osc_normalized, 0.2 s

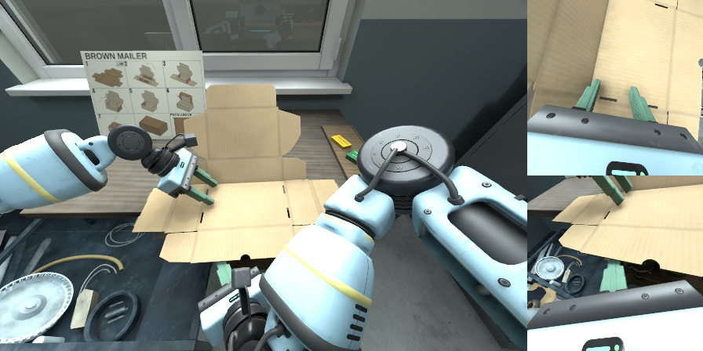R 373 90 742, 76 46 -46, 52 -86 0, 0. L 550 145 778, 4 -59 -80, -100 -5 -1, 52. Base. Head 0 45. Camera 241 0 1149, 71 0 -71, 0 -100 0

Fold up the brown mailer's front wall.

[0.051, 0.017, 0.102, 0.006, -0.009, 0.015, 1.00, 0.000, 0.000, -0.013, 0.000, 0.000, 0.000, 0.06, 0.000, 0.000, 0.000, 0.000, 0.000]
